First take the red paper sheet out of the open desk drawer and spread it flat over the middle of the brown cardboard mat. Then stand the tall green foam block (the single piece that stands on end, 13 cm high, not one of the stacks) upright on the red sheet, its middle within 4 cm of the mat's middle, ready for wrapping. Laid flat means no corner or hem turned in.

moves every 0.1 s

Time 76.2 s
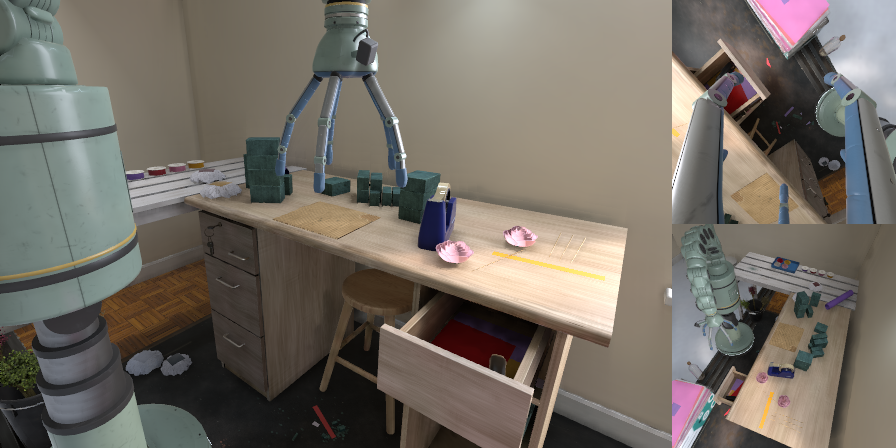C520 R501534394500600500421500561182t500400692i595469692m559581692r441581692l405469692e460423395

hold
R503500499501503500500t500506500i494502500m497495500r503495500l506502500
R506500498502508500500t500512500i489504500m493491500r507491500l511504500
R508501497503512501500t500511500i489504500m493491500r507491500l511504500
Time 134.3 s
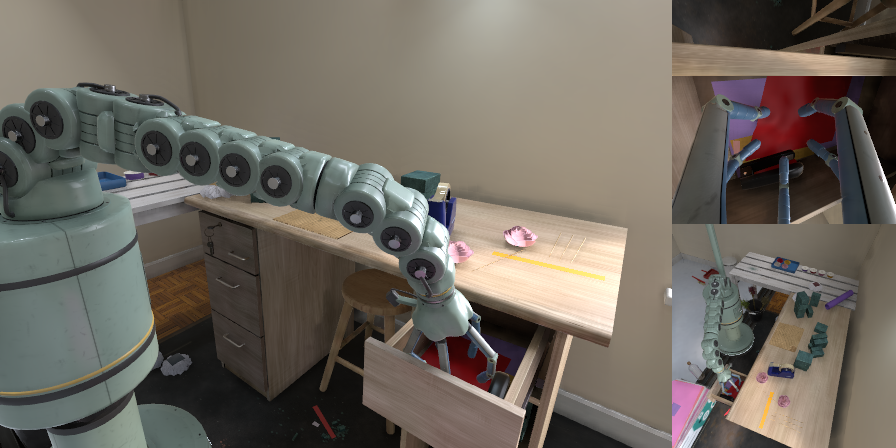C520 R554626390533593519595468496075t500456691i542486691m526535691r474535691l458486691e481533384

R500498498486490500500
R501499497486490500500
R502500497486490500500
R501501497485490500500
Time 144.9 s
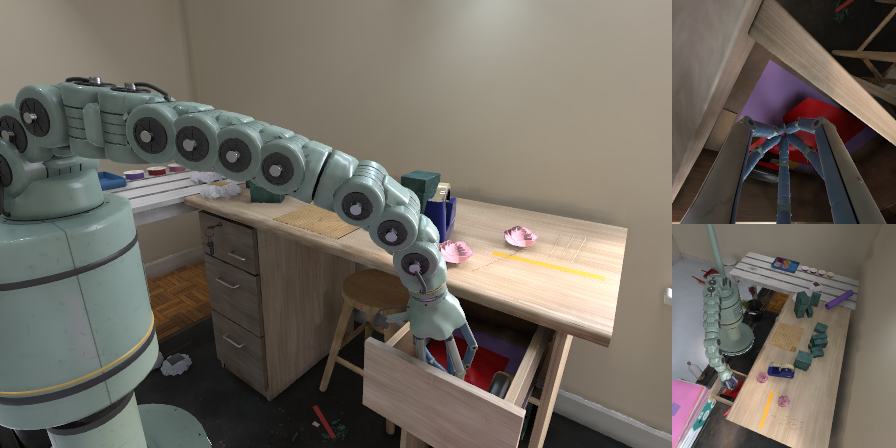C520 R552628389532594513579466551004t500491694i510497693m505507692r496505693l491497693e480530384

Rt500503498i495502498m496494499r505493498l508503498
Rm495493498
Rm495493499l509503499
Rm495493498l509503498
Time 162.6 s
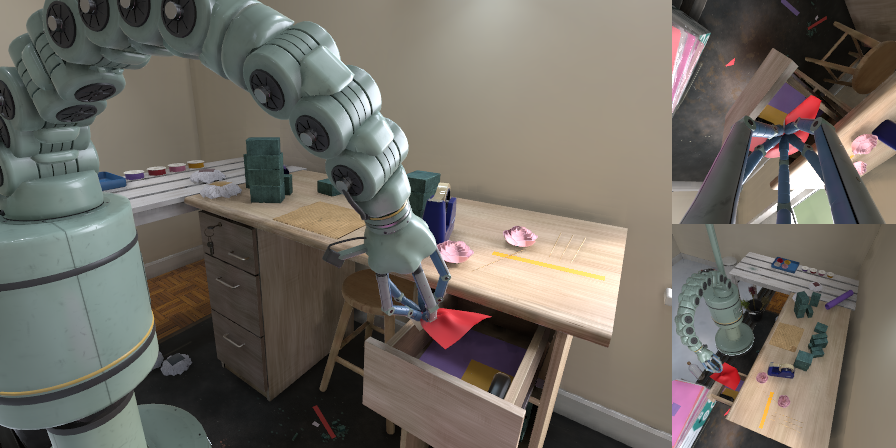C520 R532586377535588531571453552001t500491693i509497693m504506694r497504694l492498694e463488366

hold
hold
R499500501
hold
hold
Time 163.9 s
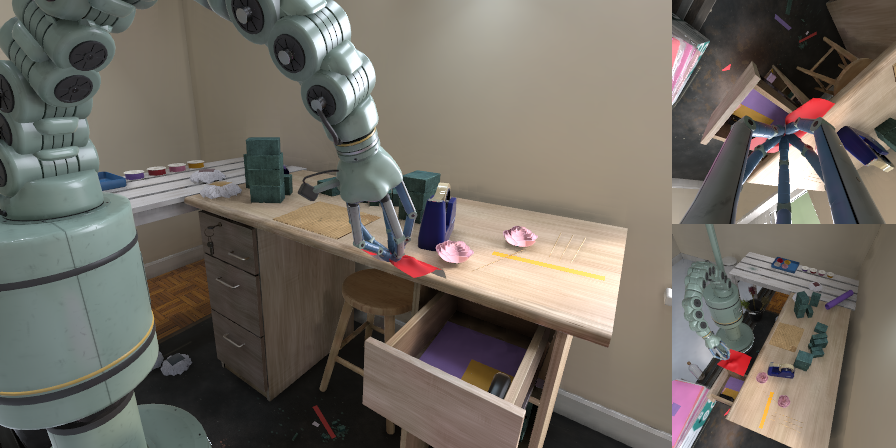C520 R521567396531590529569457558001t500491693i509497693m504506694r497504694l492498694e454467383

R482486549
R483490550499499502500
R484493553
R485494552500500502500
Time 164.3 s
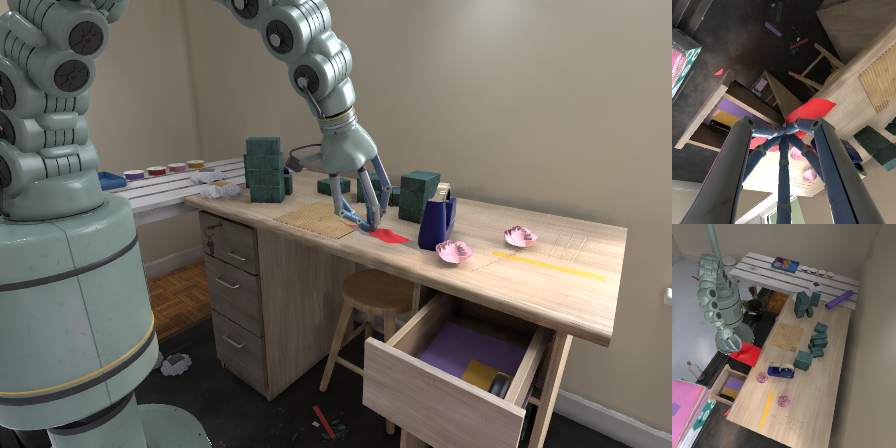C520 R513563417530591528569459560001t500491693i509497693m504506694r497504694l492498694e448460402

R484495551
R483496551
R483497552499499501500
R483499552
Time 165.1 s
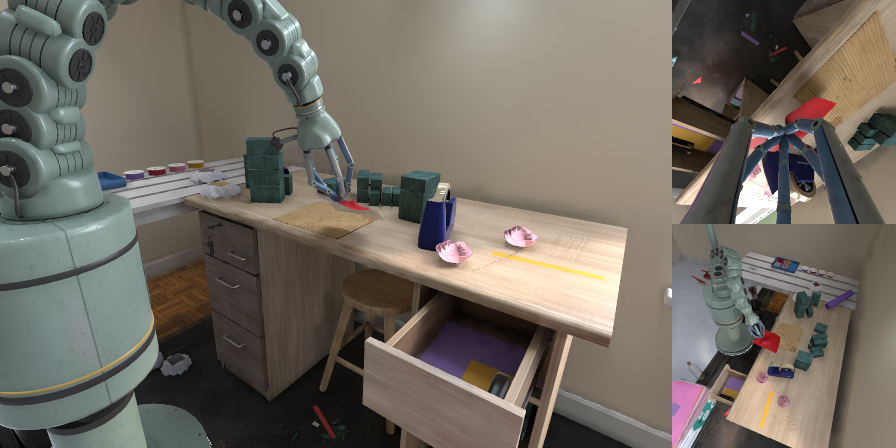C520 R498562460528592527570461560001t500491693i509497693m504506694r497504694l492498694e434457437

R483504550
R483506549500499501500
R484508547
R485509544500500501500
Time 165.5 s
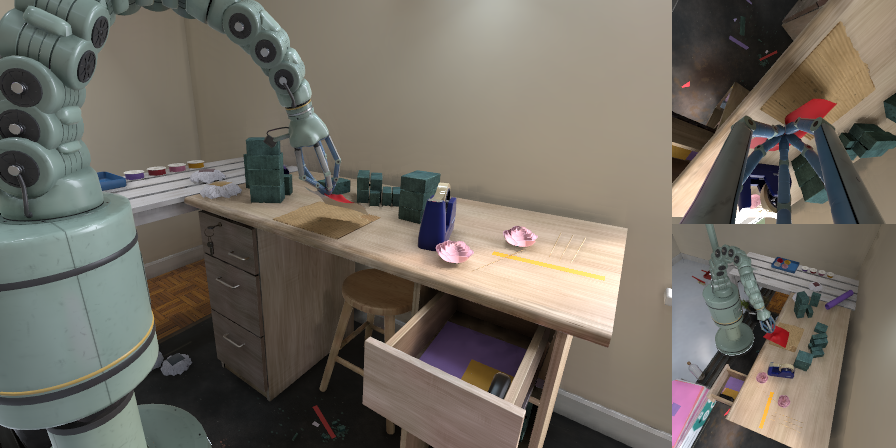C520 R491564481527592527570462561001t500491693i509497693m504506694r497504694l492498694e427461452

R486511541500500501500
R487513539499500501500
R489517534499500501500
R491520527500500501500
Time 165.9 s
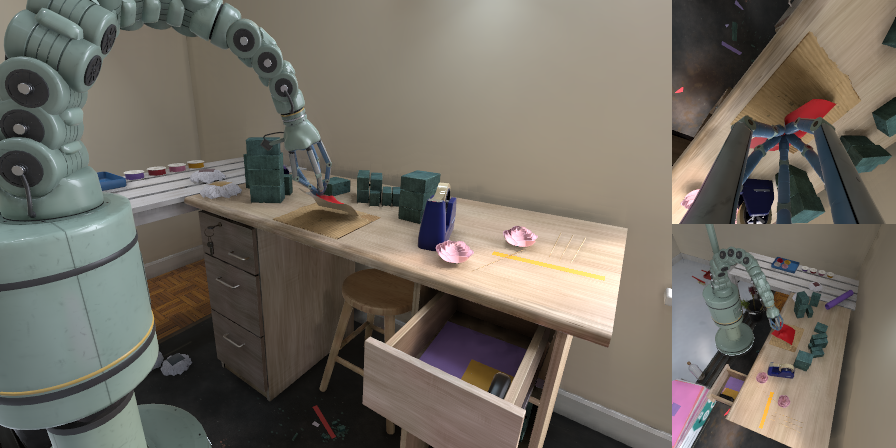C520 R484570497526594524571465561001t500491693i509497693m504506694r497504694l492498694e423467464

R494523517500499502500
R496522511500499502500
R498522506500500501500
R498523503499500501500
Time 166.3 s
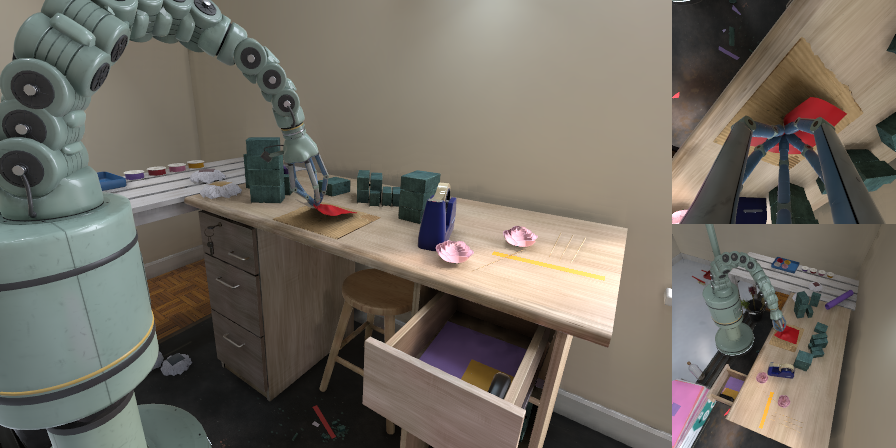C520 R482580502523594523571467562001t500491693i509497693m504506694r497504694l492498694e425474468

R498524500499500502500
R499521499
R499512499500500500500
Re496506502
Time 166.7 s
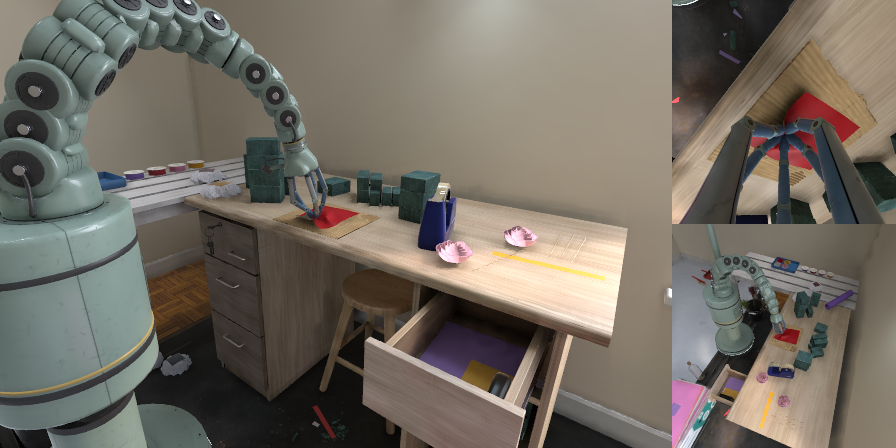C520 R481588502522595522572469562001t500491693i509497693m504506694r497504694l492498694e428479469

R500500500
hold
hold
hold
Rt500506497i490503496m494491495r506491495l510503495
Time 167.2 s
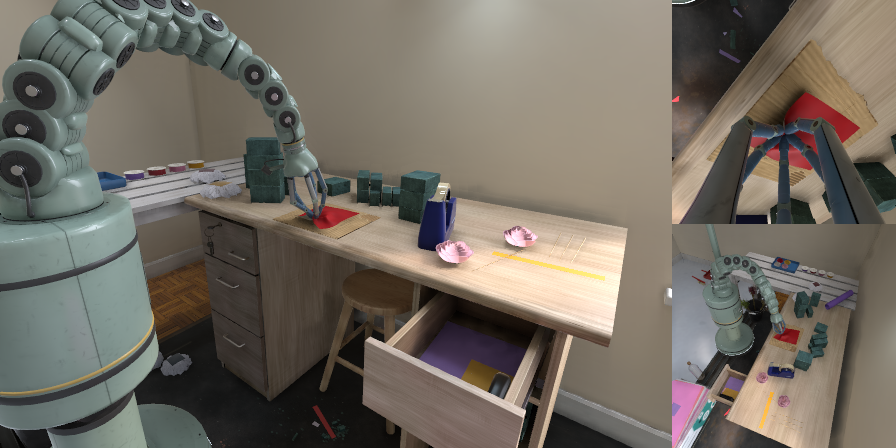C520 R481588502522595522572469562001t500491693i509497693m504506694r497504694l492498694e427480469

Rt500498498i499500497m500500497r499501497l500500497
Rt500488499i510497498m507510498r492511498l489496498
Rt500486500i513496499m509513499r489515499l486495499
Rt500488500i513496500l487496499
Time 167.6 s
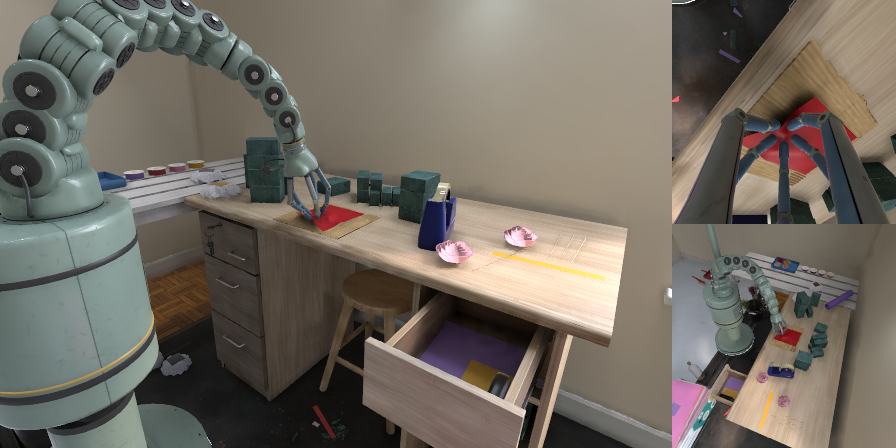C520 R481588502522595522572469562028t500479692i519494691m512516692r489516692l481494692e427480469

Rt500495500i506498500l494498500
Rt500499500
hold
R500499499t500495500i505498500m503505499r497504500l495498500
R498496497499500500500t500489500i510497501m507509500r494509500l490497500
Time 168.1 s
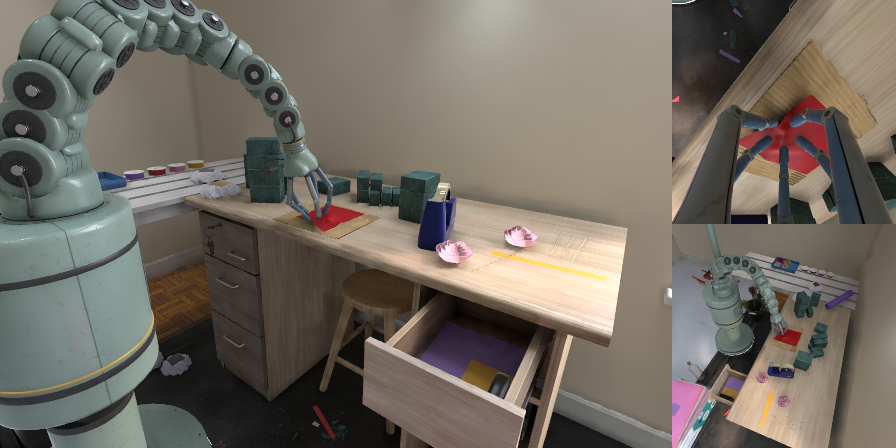C520 R481588502522595522572469562040t500473692i525492691m515521692r485521692l475492692e427480469

R497493497499500501500t500485500i515495501m509513500r491513500l485495500
R497491497499500501500t500484500i516495500m510514500r490514500l483495500
R498491497498499502500t500483500i517495500m510514500r490514500l483494500
R498490498496499504500t500483500i517495500m510514500r490514500l483495500
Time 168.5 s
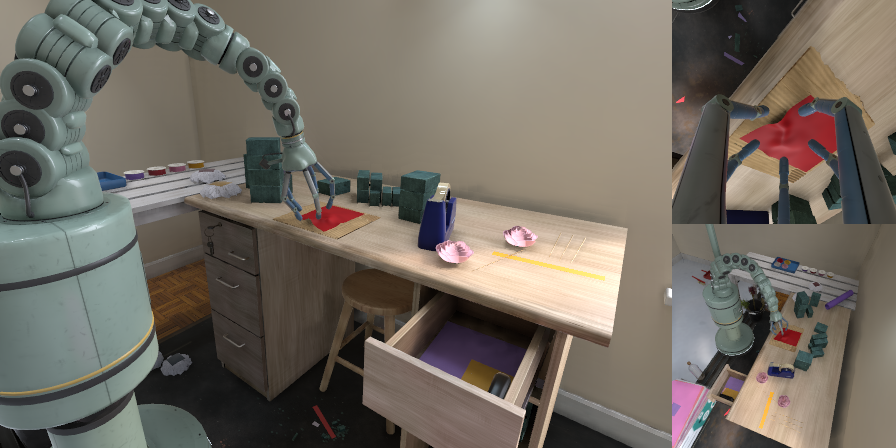C520 R480584501520596520572472564083t500451692i545485692m528539692r472538692l454485692e426477468

R500490499496499505500t500487500i513496500m508511500r492511500l488496500
R500490500496499505500
R501492500496499504500
R502492501496499504500
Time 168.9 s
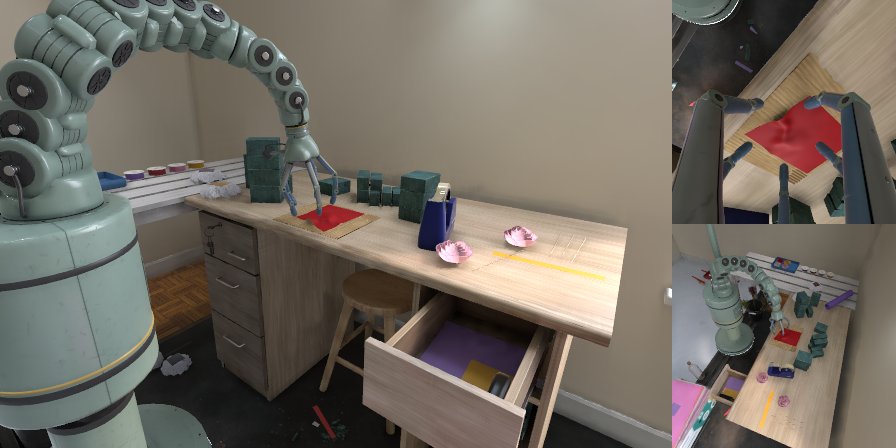C520 R480580500514598513573481566104t500442692i555482692m534547692r466547692l445482692e429476467

R502494502497499505500
R503495503497499505500l499500500
R503496505497498505500
R504496504496499505500
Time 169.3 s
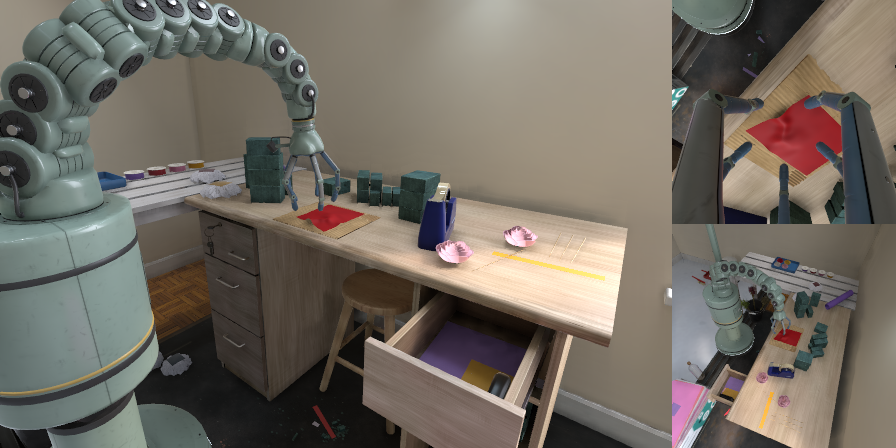C520 R480578501508599507572489568104t500442692i555482692m534547692r466547692l445482692e437478465

R504497505497499505500
R506496505497499504500
R504497505497499504500
R504497504496499504500
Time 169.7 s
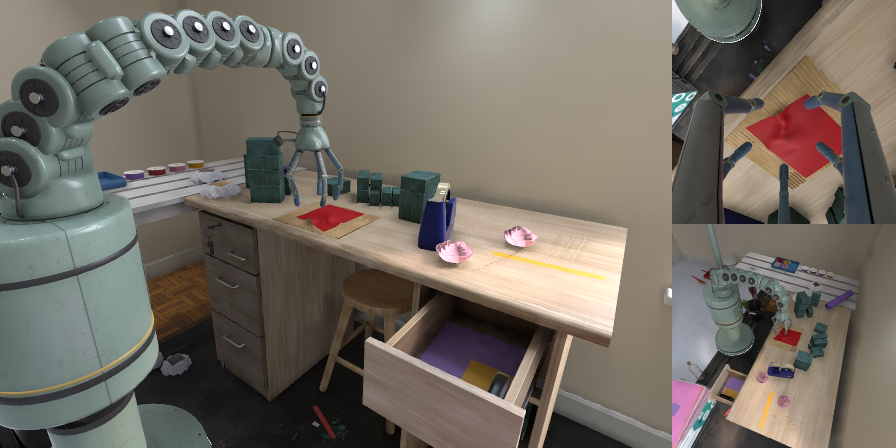C520 R482576503502600502572497569104t500442692i555482692m534547692r466547692l445482692e446482464

R504498502497499503500e518516501
R503500501499500502500
hold
hold
hold
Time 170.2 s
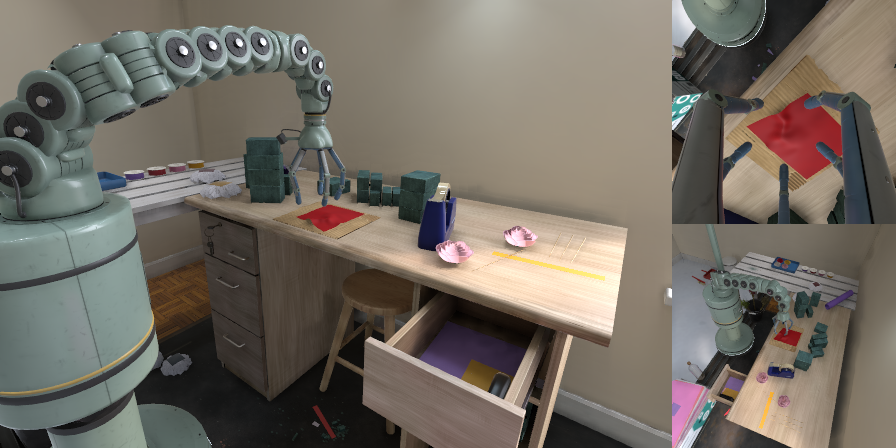C520 R483576503500600499572501570104t500442692i555482692m534547692r466547692l445482692e451486464

R504502506
R510504512
R512508515e510518513
R513508515501500499500e507514514
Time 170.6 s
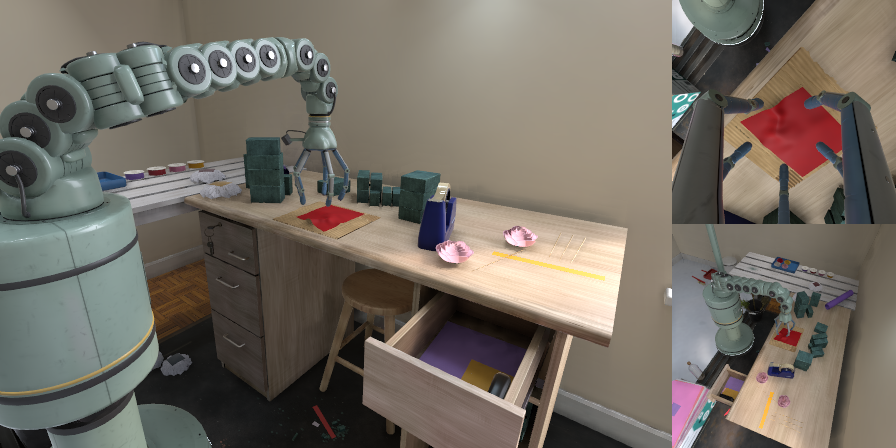C520 R486577507499600499572501570104t500442692i555482692m534547692r466547692l445482692e454492468

R511510513e505512514
R510512510e504512513
R505515506e502509508
R502516503e499506503
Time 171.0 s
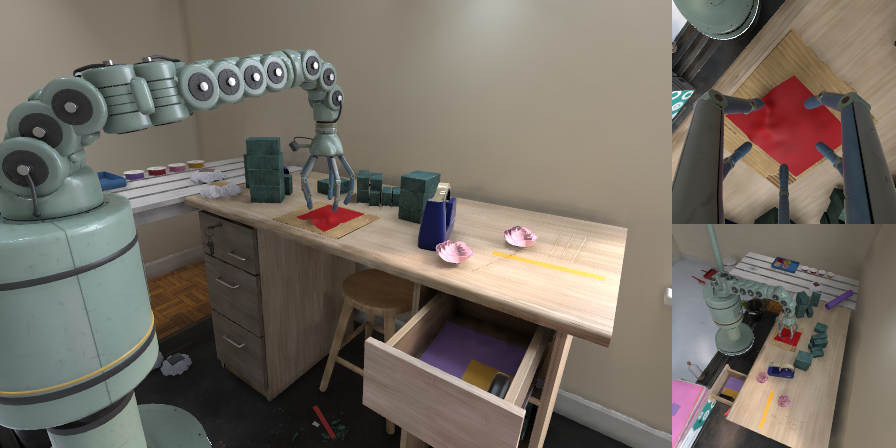C520 R490583511499600500572500570104t500442692i555482692m534547692r466547692l445482692e456498473

R500516500e499503501
R500517501
R500516500
R500514500
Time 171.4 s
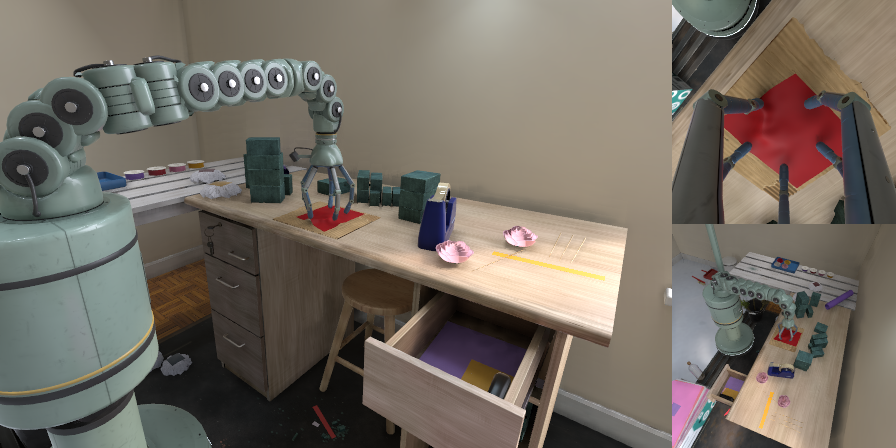C520 R490590511500600500572500570104t500442692i555482692m534547692r466547692l445482692e456501473

R500508500
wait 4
Rt500501500
R500502500
R500503500t500501500
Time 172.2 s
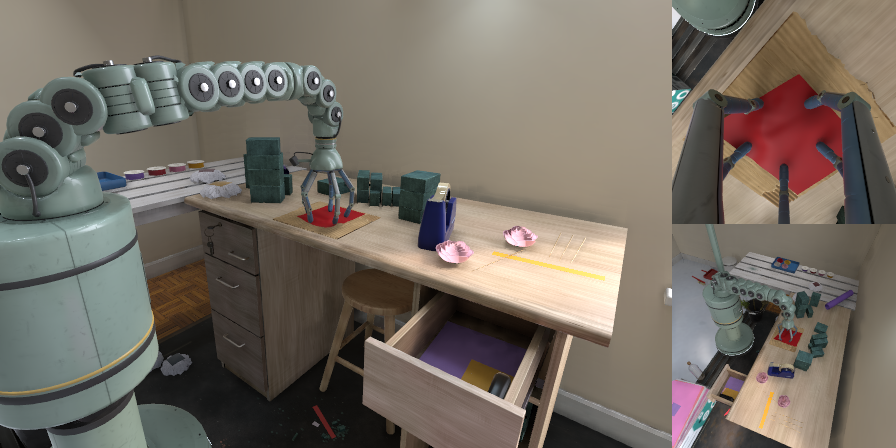C520 R490592511500600500572500570104t500441692i555482692m534547692r466547692l445482692e456501473

R500505500t500501499
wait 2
R500504500r500500499
hold
Rm500500499
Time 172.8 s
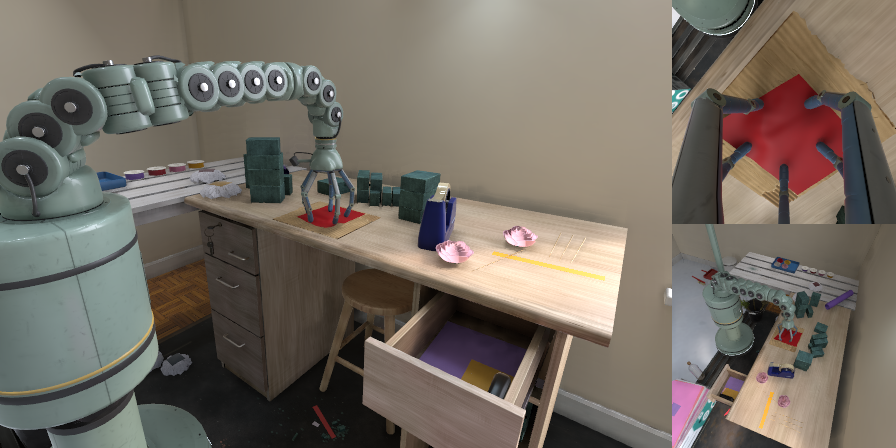C520 R490592511500600500572499570103t500442691i555482691m534547692r466547691l445482691e456501473

hold
Rr500500501
Rt500500501
Rm500500501
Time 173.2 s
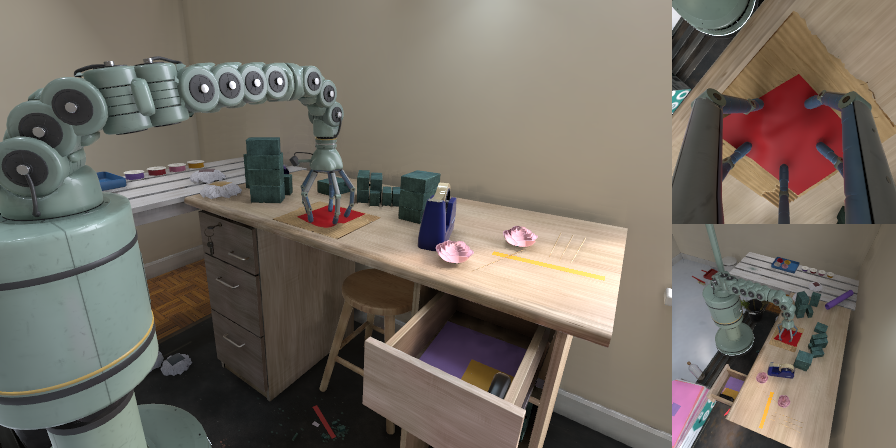C520 R490592511500600500572500570104t500442691i556482691m534547691r466547691l445482691e457502473

hold
hold
R500496500
R500490499
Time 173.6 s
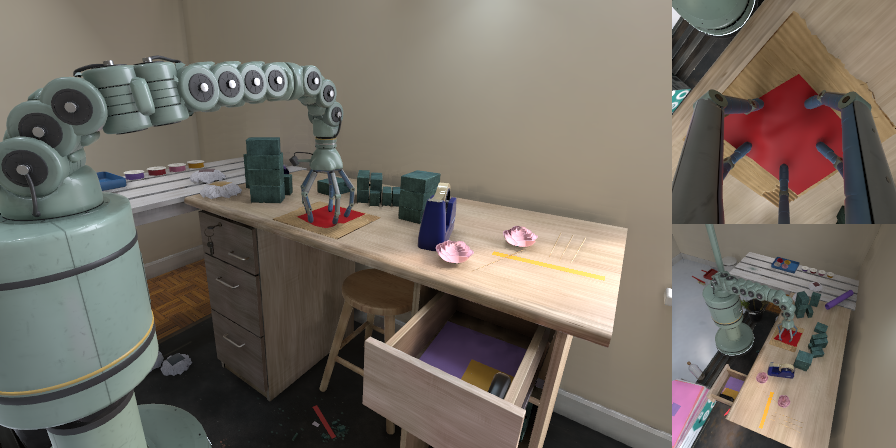C520 R490592511500600500572500570104t500442692i556482692m534547692r466547692l445482692e456501473

R500484499
R500481500
R500481501
R499484500
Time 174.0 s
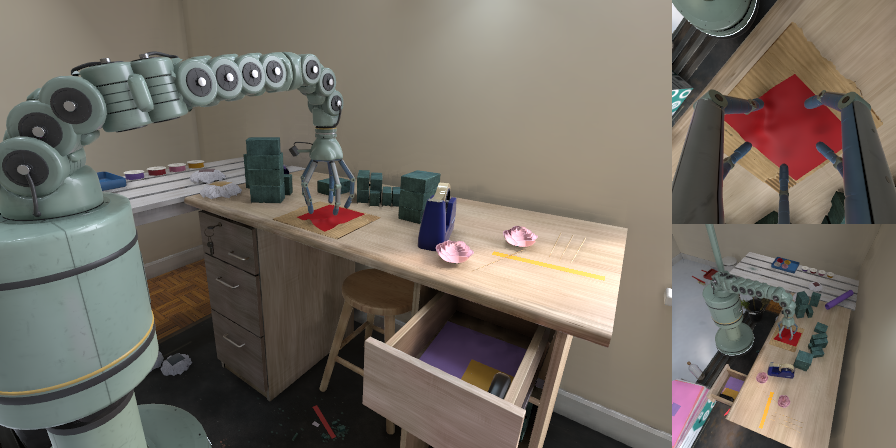C520 R490584511501600501572499570104t500442692i556482692m534547692r466547692l444482692e456497473

R499492499
hold
R500501500
R500500500500500501500
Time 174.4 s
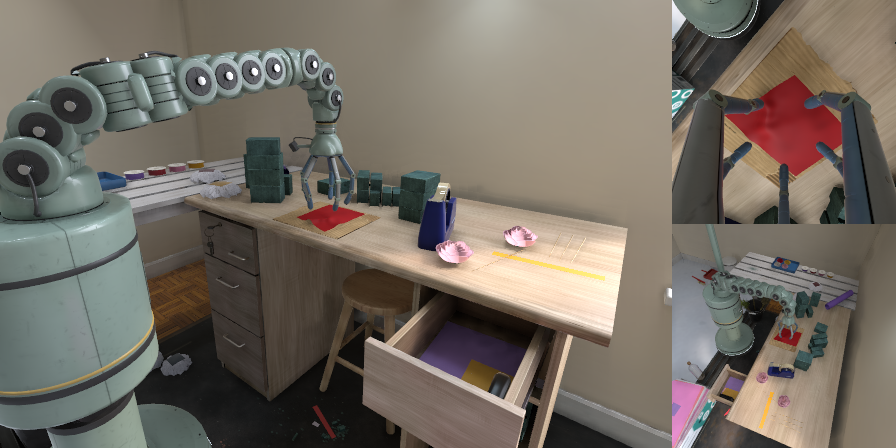C520 R490582511500600500572500570104t500442692i556482692m534547692r466547692l444482692e456496473

hold
hold
R505505502502500498500
R510510504503500496500
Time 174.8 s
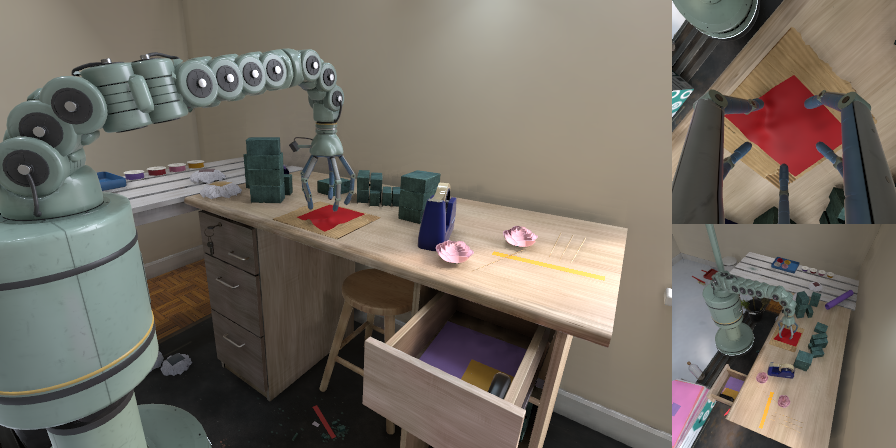C520 R490583512501600501572499570104t500442692i556482692m534547692r466547692l444482692e456496473

R509514504503500496500
R505515503503500497500
R503514502
R501514500
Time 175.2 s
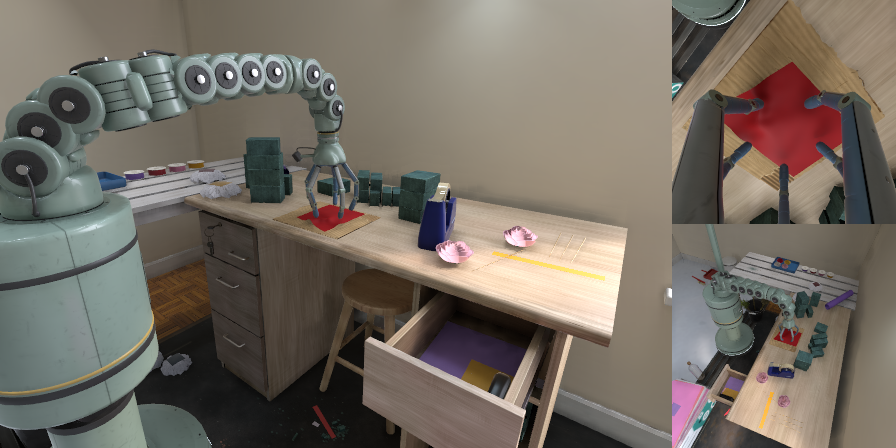C520 R493588513504600505572494569104t500442692i556482692m534547692r466547692l444482692e456498472

hold
R500503500
R500500500
hold
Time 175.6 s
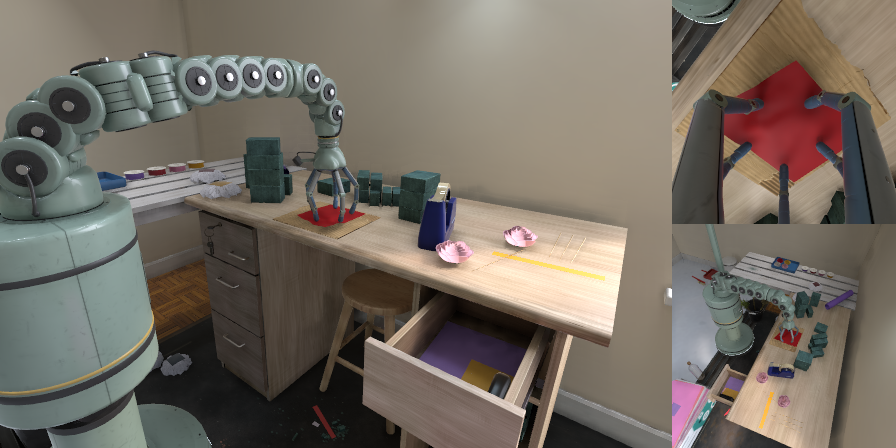C520 R494591513505600505572493569104t500442692i556482692m534547692r466547692l444482692e456499472

hold
R500501500
R500502500
R500503500
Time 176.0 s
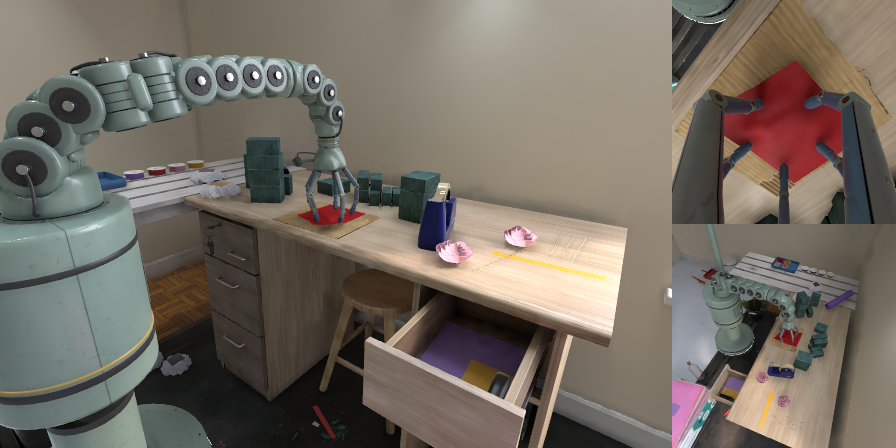C520 R494591513505600505572493569103t500442692i556482692m534547692r466547692l444482692e456499472

R500503500
R500504500
hold
R500503500t500499500
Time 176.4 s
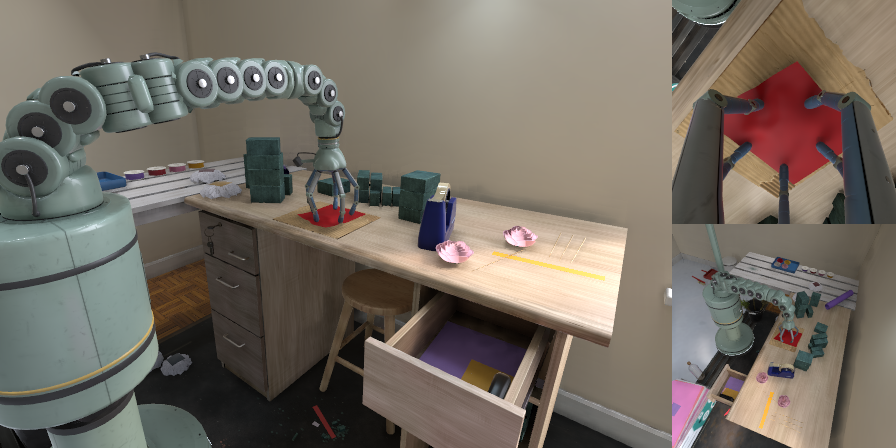C520 R494591513504600504572494569103t500443691i556482692m534547692r466547692l444482692e457500472

hold
hold
R499493500t500498500
R498486500
R498479500501500498500
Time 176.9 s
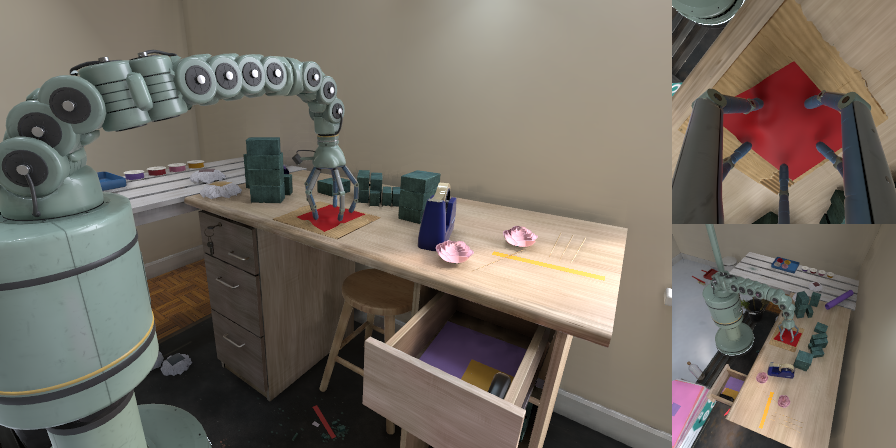C520 R493589513504600505572493569104t500441691i556482692m534547692r466547692l444482692e456497472

R498478500t500501500
R498477500t500501500
R498481500
R499489500
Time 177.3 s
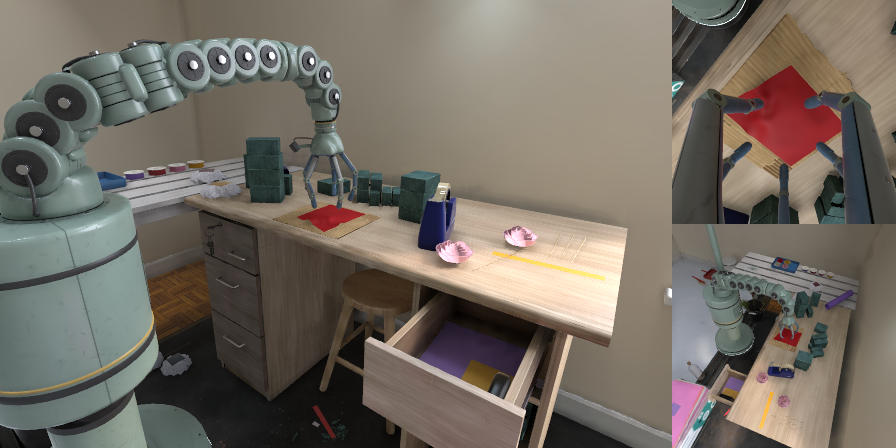C520 R492580513506600505572492569104t500442691i556482692m534547692r466547692l444482692e453490471

hold
hold
hold
hold
R500499500
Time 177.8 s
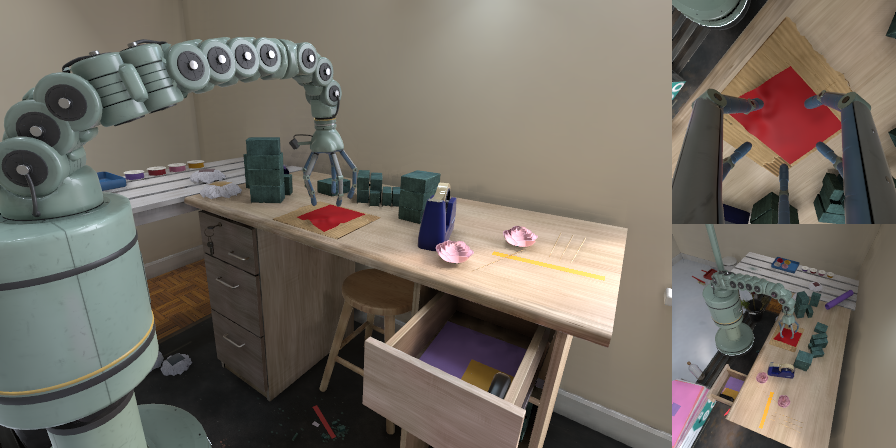C520 R492579513506600505572492569104t500442691i556482692m534547692r466547692l444482692e454490471

R500495500e500495499
R500489500e500489499
R500484500e500484500
R500480500e499480500
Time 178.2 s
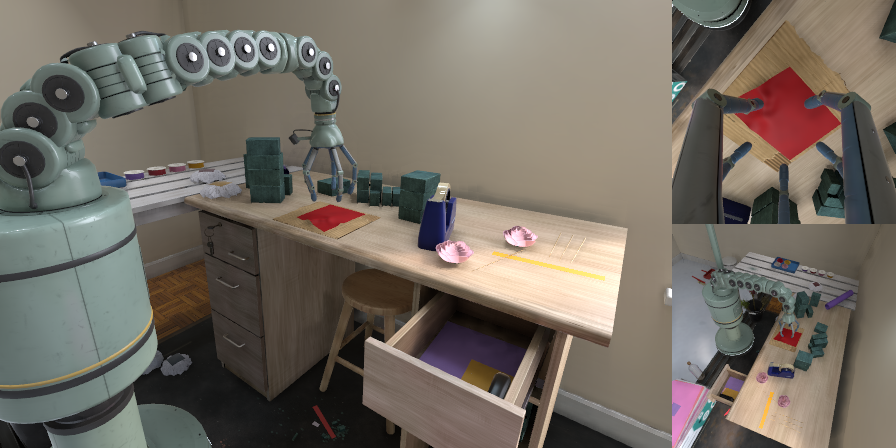C520 R492574513506600505572492569104t500442691i556482692m534547692r466547692l444482692e454486471

R500474500e499477500
R500476500e500479499
R500478500e500480500
R500481500e500481500
